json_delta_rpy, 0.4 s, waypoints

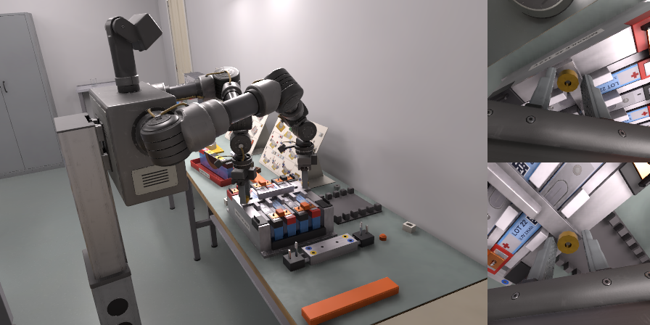R 618 -49 126, 0 0 -100, 59 80 0, 36. L 376 -23 125, 0 0 -100, 73 68 0, 36. Base. Camera -150 -1124 726, 41 84 -36, 88 -46 -8

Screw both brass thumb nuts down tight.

{"right": {"position": {"x": -0.1, "y": 0.6, "z": 0.1}, "rotation": {"roll": 0.0, "pitch": 0.0, "yaw": -0.1}, "grip": 0.11}, "left": {"position": {"x": 0.1, "y": 0.2, "z": 0.8}, "rotation": {"roll": 0.0, "pitch": 0.0, "yaw": 0.1}, "grip": 0.11}}
